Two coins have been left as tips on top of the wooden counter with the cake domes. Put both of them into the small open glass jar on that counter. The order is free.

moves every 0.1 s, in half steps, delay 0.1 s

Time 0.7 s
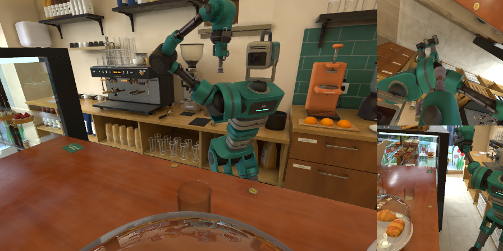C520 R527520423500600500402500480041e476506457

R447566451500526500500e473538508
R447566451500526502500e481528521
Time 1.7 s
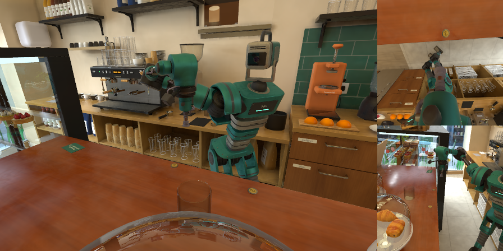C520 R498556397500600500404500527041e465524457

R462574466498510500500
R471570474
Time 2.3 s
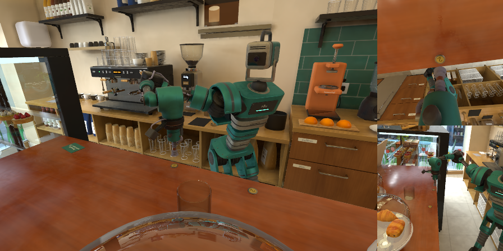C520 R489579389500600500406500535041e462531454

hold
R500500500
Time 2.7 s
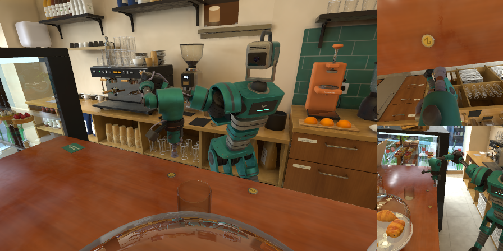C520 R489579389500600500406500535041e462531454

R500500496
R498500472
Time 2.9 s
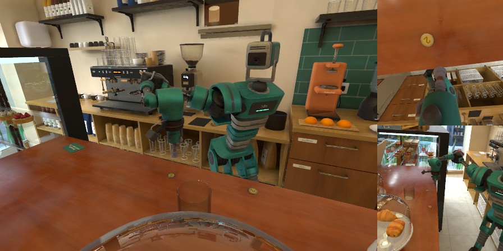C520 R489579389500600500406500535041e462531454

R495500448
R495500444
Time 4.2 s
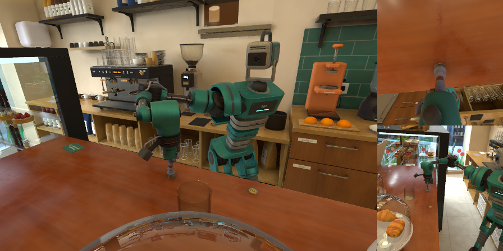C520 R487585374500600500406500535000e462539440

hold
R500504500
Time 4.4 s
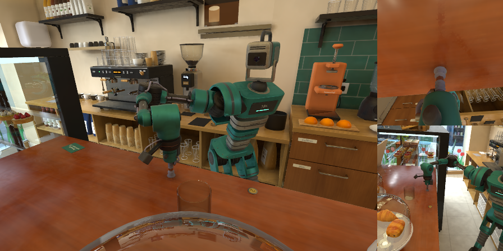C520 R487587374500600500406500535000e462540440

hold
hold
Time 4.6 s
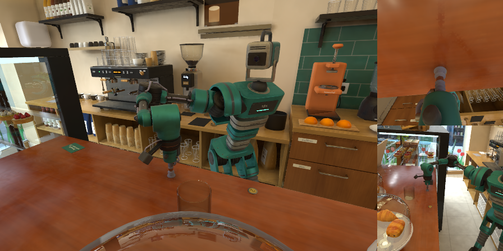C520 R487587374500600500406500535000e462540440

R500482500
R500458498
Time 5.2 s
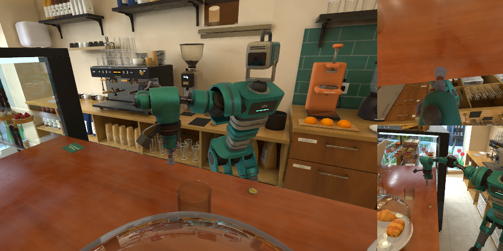C520 R487576373500600500406501535000e463541437

R512460471e520468469
R514462465e529430478
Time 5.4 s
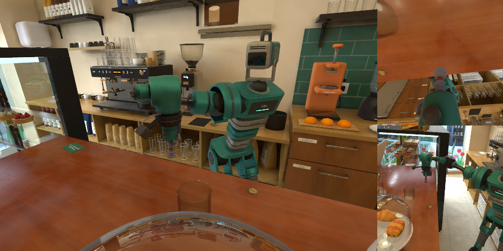C520 R488567369500600500406500535000e464541432

R525466441e548410465
R535474418
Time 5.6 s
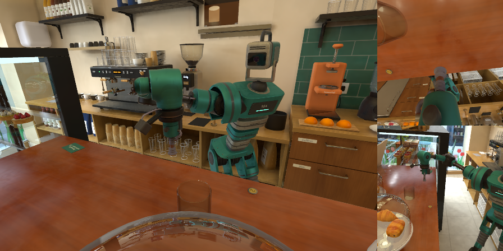C520 R490563366500600501406500535000e468533430

R540486406
R540498404
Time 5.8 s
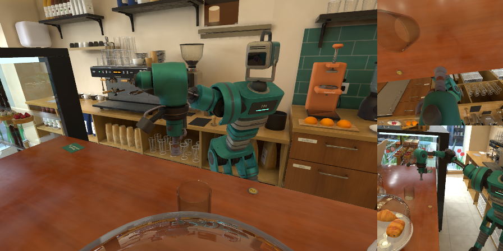C520 R493560357500600501406500535000e475524423

R535504412
R530508424
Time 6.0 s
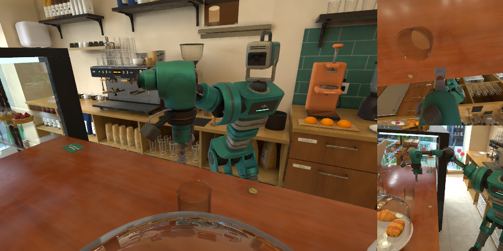C520 R498559346500600501406500535000e484520414

R521512447
R510516471
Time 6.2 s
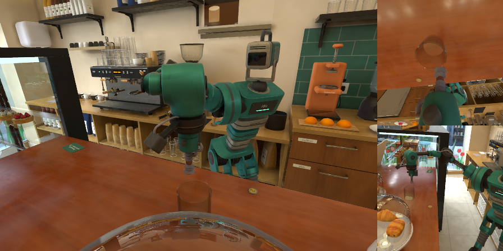C520 R501560337500600501406500535000e492521406

R503510488
hold
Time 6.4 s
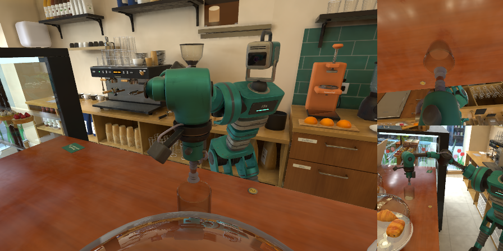C520 R503562334500600500406500535000e494522403

hold
hold
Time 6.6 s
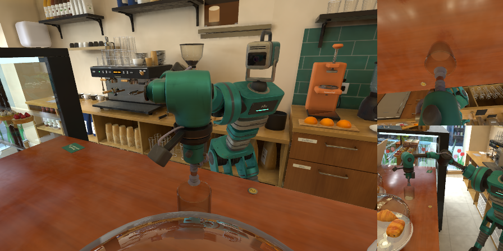C520 R503563333500600500406500535000e495522403

R498500500
hold
R500510500
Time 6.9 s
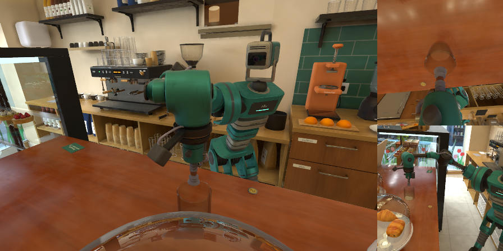C520 R503563333500600500406500535000e495522403

R500526500
R500542500
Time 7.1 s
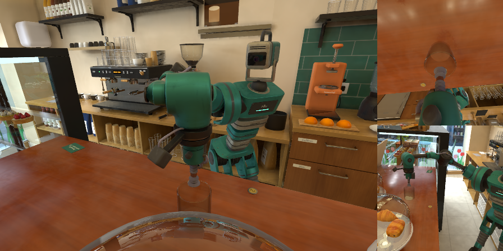C520 R503564333500600500406500535000e494522403

R500552500
R500554502
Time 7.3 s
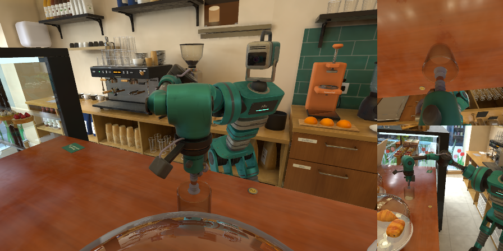C520 R503569333500600500406500535000e493524403

R500548500
R498536500
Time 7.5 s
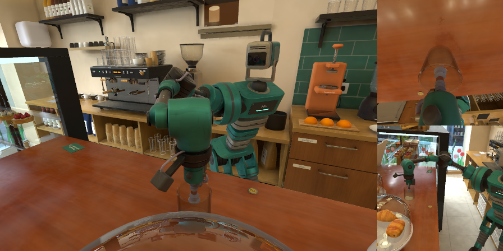C520 R503575333500600500406500535000e492526403

R500526500
R500516500500500500530
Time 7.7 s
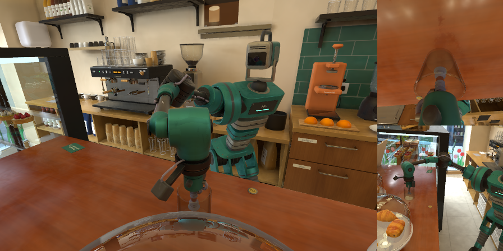C520 R503578333500600500406500535000e492527402

hold
hold
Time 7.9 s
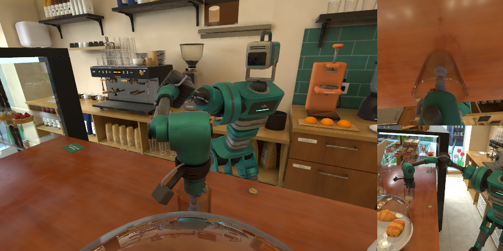C520 R503581333500600500406500535000e491528402

hold
hold
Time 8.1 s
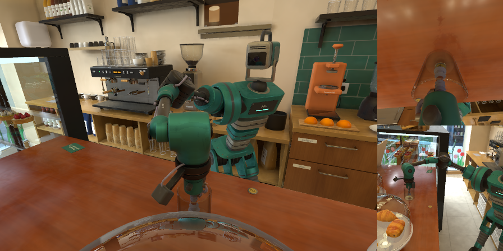C520 R503581333500600500406500535041e491528402

hold
hold
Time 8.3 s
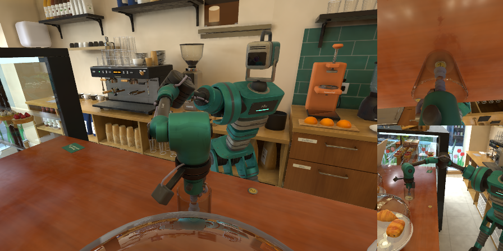C520 R503581333500600500406500535041e491528402

hold
R500480500
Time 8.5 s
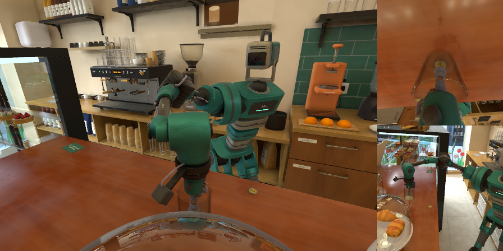C520 R503580333500600500406500535041e491528402

R500458500
R502432500
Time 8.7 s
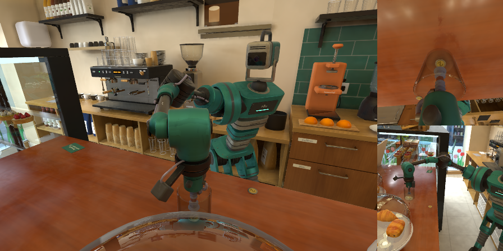C520 R503577333500600500406500535041e492527402

R508418504
R531430518e505472512
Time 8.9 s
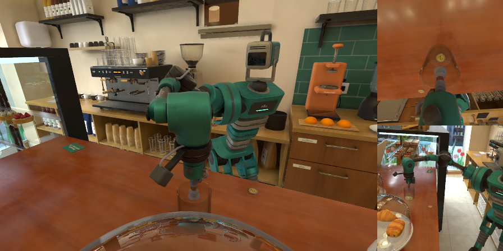C520 R503569333500600500406500535041e493525403

R558454533e499472518
R574482542e497474520
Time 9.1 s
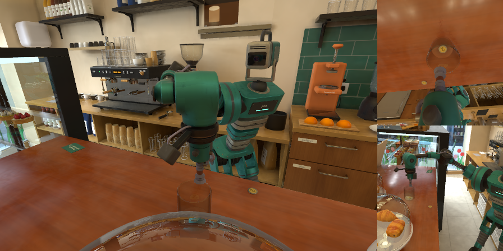C520 R506563335500600500406500535041e493522404

R581502547e497480518
R583512549e499484512
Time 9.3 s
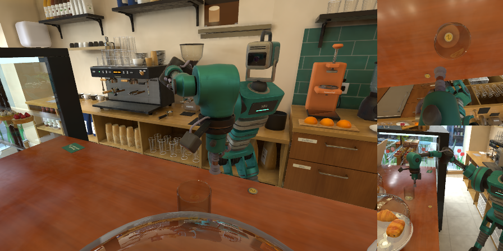C520 R514561340500600500406500535041e493518407

R583518549
R581530547
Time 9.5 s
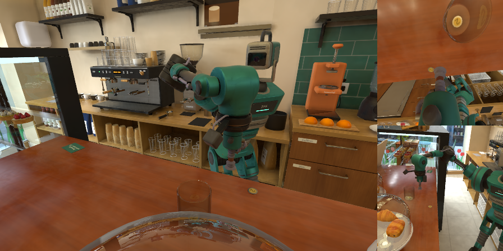C520 R524562345500600500406500535041e493517408

R574542542
R554554531
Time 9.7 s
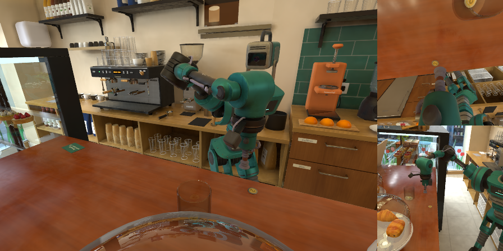C520 R535566351499600500406500535041e494515408

R535558520
R519550511
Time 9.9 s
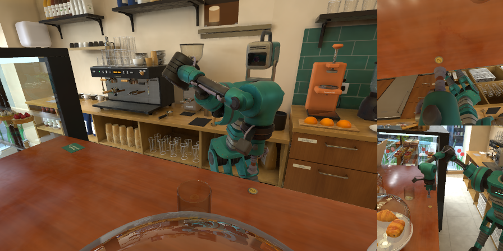C520 R540572354500600500406500535041e495515407

R508534504
R500518502
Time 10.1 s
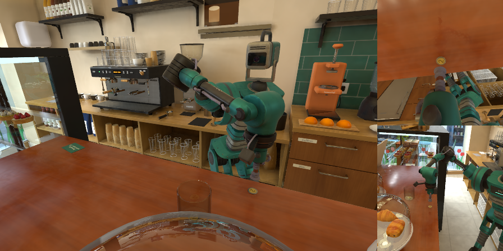C520 R542577355500600500406500535041e496516406

hold
hold
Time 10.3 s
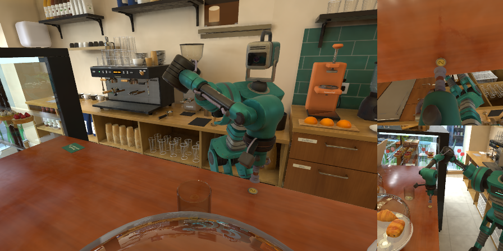C520 R542579355500600500406500535041e496517405

hold
R500516500
R498530502500500500460
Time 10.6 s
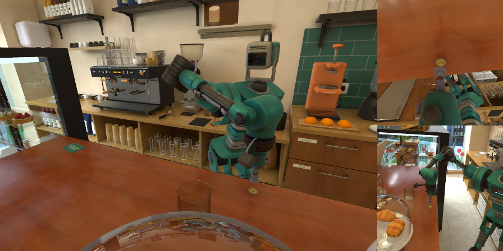C520 R542579355500600500406500535041e496517406

R498534502
R498530502
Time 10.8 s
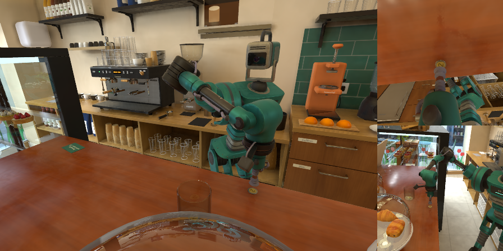C520 R542582355500600500406500535041e496518405

R500524502
R500518500
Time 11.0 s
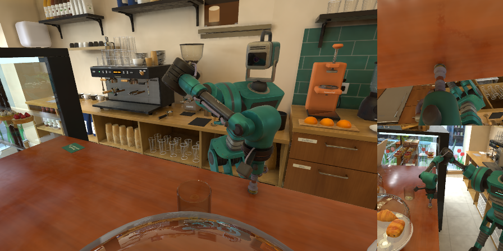C520 R542586355500600500406500535000e495519404

R500510500
hold
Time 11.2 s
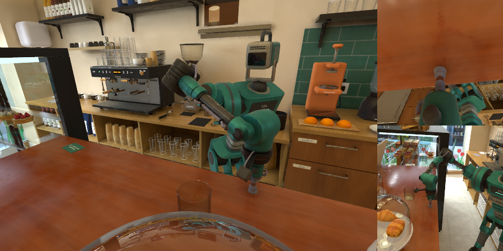C520 R542587356500600500406500535000e496520404

hold
R500484500
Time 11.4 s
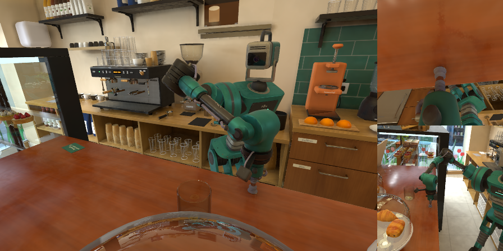C520 R542587356500600500406500535000e495520404

R498458498
R492428496
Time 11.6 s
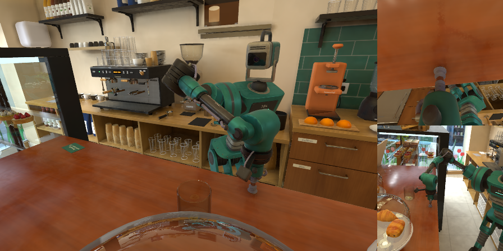C520 R542586356500600500406500535000e495520404

R485408489
R467408480
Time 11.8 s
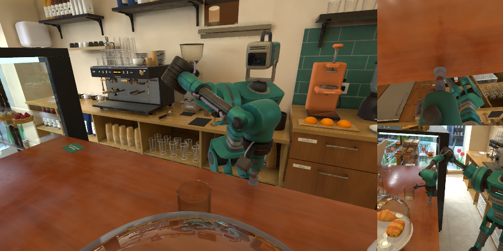C520 R541581355500600500406500535000e495517406

R448422469
R430446458
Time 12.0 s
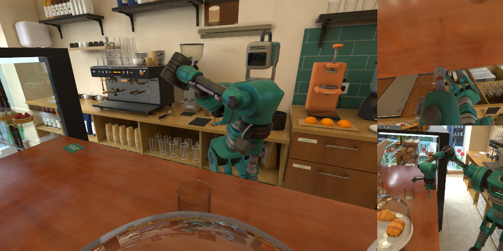C520 R537568353500600500406500535000e494515408

R419468451
R413486447
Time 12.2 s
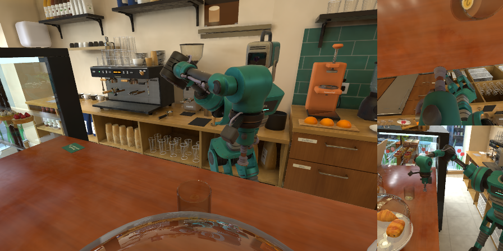C520 R530561349501600500406501535000e493515409

R413498447
R419506451
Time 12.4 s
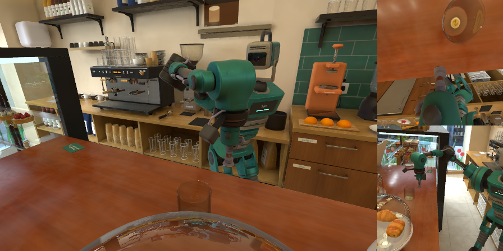C520 R520559343501600501406501535000e493517408

R430508458
R452514469
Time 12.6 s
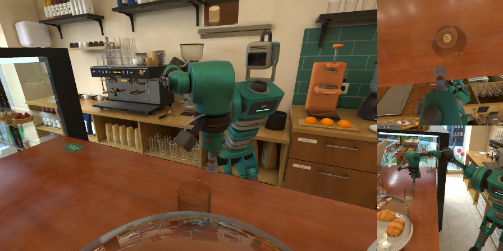C520 R510560338501600501406501535000e493519406

R473518482
R488512491
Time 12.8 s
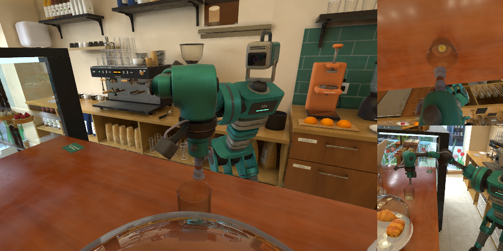C520 R504561334501600500406500535000e494522404

hold
hold
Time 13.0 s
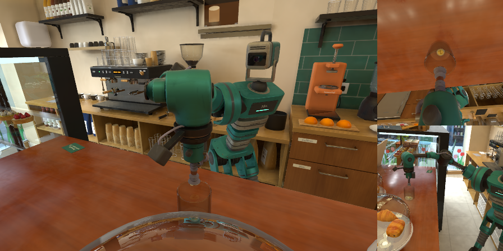C520 R503562333500600500406500535000e494523403

hold
R500518500
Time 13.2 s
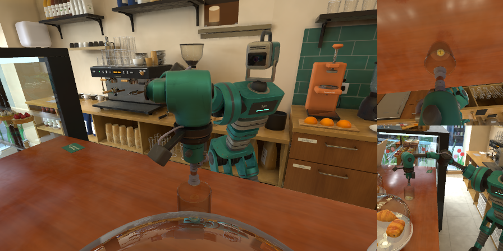C520 R503563333500600500406500535000e494523403

R500536500
R498550500
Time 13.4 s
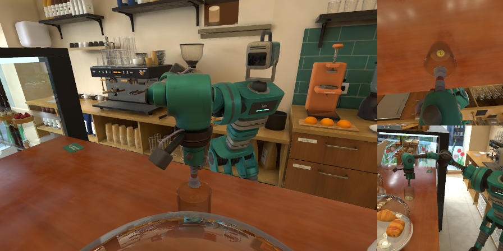C520 R503565333500600500406500535000e494523403

R498556500
R500550500
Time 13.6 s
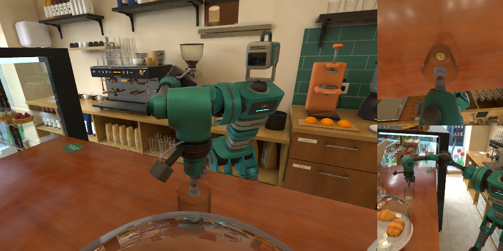C520 R503571333500600500406500535000e493525403

R500542500
R500532500
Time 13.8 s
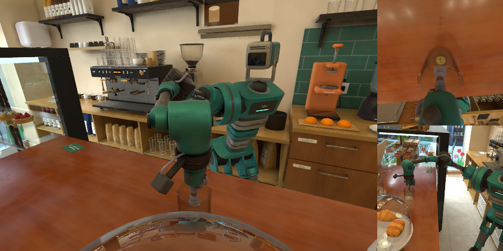C520 R503576333500600500406500535000e492527403

R500520500500500500530
R500510500
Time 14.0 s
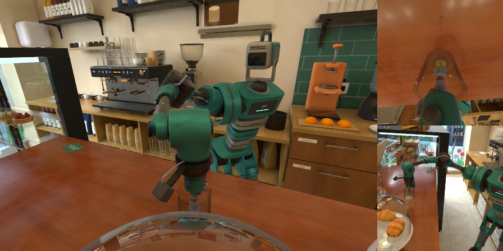C520 R503580333500600500406500535000e491528402

hold
hold
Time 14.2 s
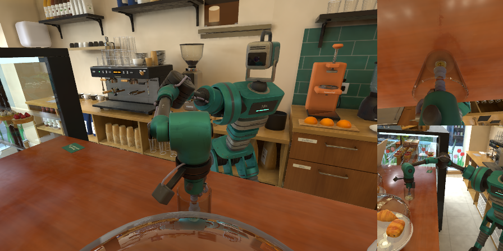C520 R503580333500600500406500535041e491528402

hold
hold
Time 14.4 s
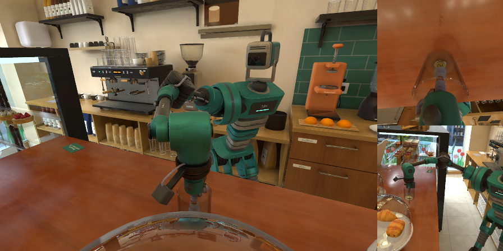C520 R503580333500600500406500535041e491528402

R500482500
R500462500
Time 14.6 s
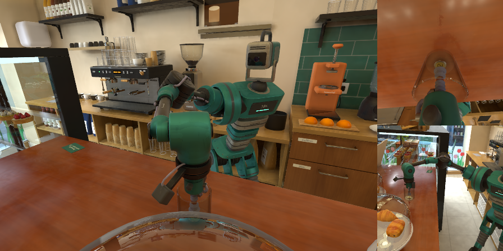C520 R503580333500600500406500535041e491528402

R500438500
R500420500
